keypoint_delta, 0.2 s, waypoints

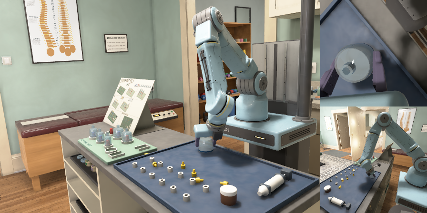R 186 335 966, -4 86 50, 100 0 8, 56. Base. Camera 373, -1 18 98, 100 6 0

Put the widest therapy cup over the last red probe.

R491480510503500499493500501 B500499500
